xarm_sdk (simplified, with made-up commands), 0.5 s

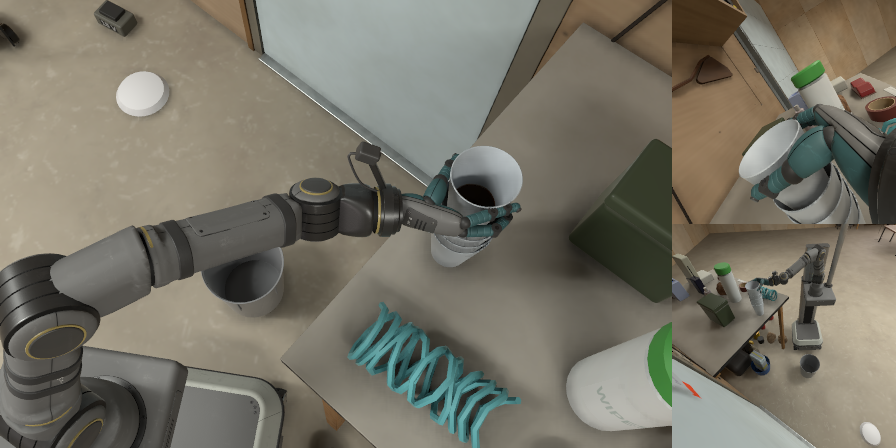R 409 -513 1210, 73 -67 -15, -67 -74 6, 81, tips 12 -12 102, 18 86 105, 4 78 106. Camera 66 -374 1879, 37 5 -93, 15 -99 0
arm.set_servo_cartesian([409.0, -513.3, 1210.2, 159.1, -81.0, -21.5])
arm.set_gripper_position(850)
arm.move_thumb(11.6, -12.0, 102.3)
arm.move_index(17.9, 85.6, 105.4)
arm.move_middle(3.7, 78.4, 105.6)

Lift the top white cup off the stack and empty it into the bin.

arm.set_servo_cartesian([409.2, -513.3, 1289.4, 159.0, -81.0, -21.4])
arm.set_gripper_position(701)
arm.move_thumb(12.7, -0.9, 104.4)
arm.move_index(17.7, 76.5, 107.9)
arm.move_middle(3.8, 76.0, 105.7)
